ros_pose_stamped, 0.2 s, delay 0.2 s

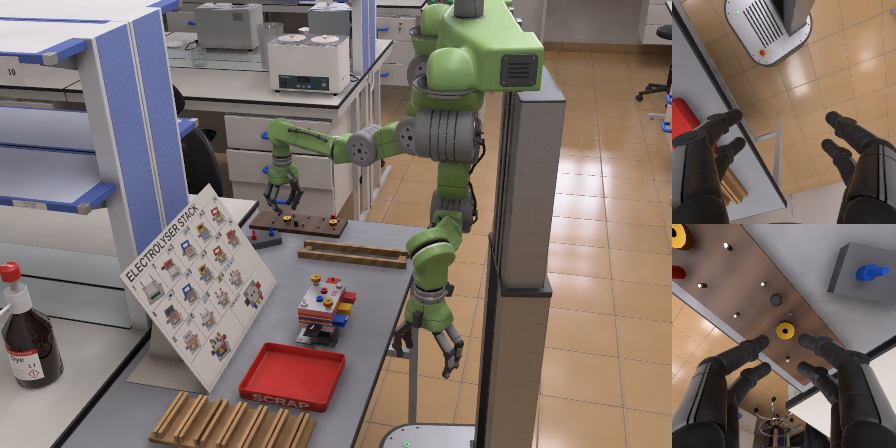R 528 -469 63, 4 -6 -100, 81 58 0, 31, tips 18 -24 147, 18 24 147, -18 23 146, -18 -24 147. L 113 346 131, 0 0 -100, -83 56 0, 93, tips 18 54 147, 18 -54 147, -18 -55 146, -18 55 147. Base. Camera 180 1517 1076, 8 -88 -48, -100 -8 -4
right_pose: {position: {x: 0.5283, y: -0.4686, z: 0.0634}, orientation: {x: 0.456, y: 0.889, z: -0.018, w: 0.032}}
right_gripper: {position: 0.0312}
right_thumb: {thumb_x: 0.0180, thumb_y: -0.0235, thumb_z: 0.1469}
right_index: {index_x: 0.0184, index_y: 0.0236, index_z: 0.1465}
right_middle: {middle_x: -0.0184, middle_y: 0.0234, middle_z: 0.1463}
right_ring: {ring_x: -0.0184, ring_y: -0.0240, ring_z: 0.1465}
left_pose: {position: {x: 0.1135, y: 0.3464, z: 0.1312}, orientation: {x: 0.470, y: -0.882, z: 0.000, w: 0.001}}
left_gripper: {position: 0.0926}
left_thumb: {thumb_x: 0.0184, thumb_y: 0.0542, thumb_z: 0.1466}
left_index: {index_x: 0.0184, index_y: -0.0544, index_z: 0.1467}
left_middle: {middle_x: -0.0184, middle_y: -0.0546, middle_z: 0.1465}
left_ring: {ring_x: -0.0184, ring_y: 0.0548, ring_z: 0.1465}
base: {forward: 0.0000, left: 0.0000, turn_left: 0.000}

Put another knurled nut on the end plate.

right_pose: {position: {x: 0.5273, y: -0.4676, z: 0.0432}, orientation: {x: 0.524, y: 0.851, z: -0.015, w: 0.032}}
right_gripper: {position: 0.0311}
right_thumb: {thumb_x: 0.0180, thumb_y: -0.0243, thumb_z: 0.1461}
right_index: {index_x: 0.0184, index_y: 0.0242, index_z: 0.1468}
right_middle: {middle_x: -0.0184, middle_y: 0.0236, middle_z: 0.1463}
right_ring: {ring_x: -0.0184, ring_y: -0.0241, ring_z: 0.1465}
left_pose: {position: {x: 0.1136, y: 0.3461, z: 0.1313}, orientation: {x: 0.470, y: -0.882, z: 0.000, w: 0.001}}
left_gripper: {position: 0.0929}
left_thumb: {thumb_x: 0.0184, thumb_y: 0.0541, thumb_z: 0.1466}
left_index: {index_x: 0.0184, index_y: -0.0549, index_z: 0.1466}
left_middle: {middle_x: -0.0184, middle_y: -0.0551, middle_z: 0.1464}
left_ring: {ring_x: -0.0184, ring_y: 0.0555, ring_z: 0.1464}
